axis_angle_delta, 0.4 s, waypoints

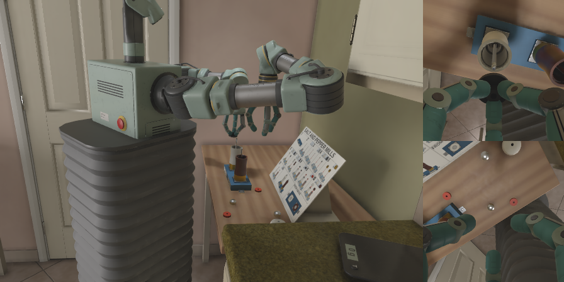R 299 -329 324, 0 0 -100, -95 31 0, 43, tips 0 -30 147, 26 14 146, -26 15 146. L 494 -59 209, 0 3 -100, 4 -100 -3, 11, tips 0 14 146, 11 -6 145, -12 -6 145. Base. Camera -535 -836 605, 71 62 -33, 67 -74 4

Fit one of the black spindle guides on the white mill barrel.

right position: 0.0 0.0 0.0; gripper: 4.3; thumb: 0.0 0.0 0.0; index: 0.1 0.0 0.0; middle: -0.1 0.0 0.0
left position: 1.0 -0.5 -0.2; gripper: 0.0; thumb: 0.0 -0.4 -0.2; index: -1.0 0.4 -0.5; middle: 1.1 0.4 -0.6
base: 0.0 0.0 0.0
